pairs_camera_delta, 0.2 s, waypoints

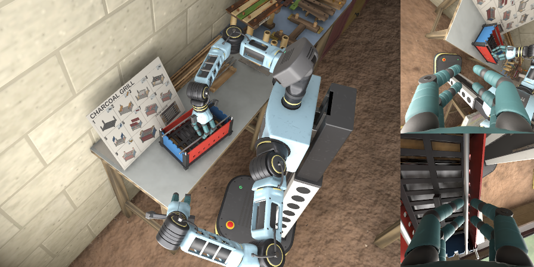R 20 -6 1498, 13 71 69, 67 45 -59, 10, tips 19 -13 130, 19 13 131, -19 14 131, -19 -13 131. L -59 231 1119, 5 -9 99, 11 -99 -10, 20, tips 19 18 131, 19 -18 131, -19 -18 131, -19 18 131. Base. Camera 2157, 3 -56 -83

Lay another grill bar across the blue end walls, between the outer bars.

R: position x=+1 y=-35 z=-34 rotation rx=+0.0 ry=+0.1 rz=-0.1 grip=+2 thumb thumb_x=+0 thumb_y=-1 thumb_z=+0 index index_x=+0 index_y=+0 index_z=+0 ring ring_x=+0 ring_y=-1 ring_z=+0 | L: position x=+0 y=+0 z=+0 grip=+1 index index_x=+0 index_y=+0 index_z=+0 middle middle_x=+0 middle_y=+0 middle_z=+0 ring ring_x=+0 ring_y=+0 ring_z=+0 | base forward=+0 left=+0 turn_left=+0.0
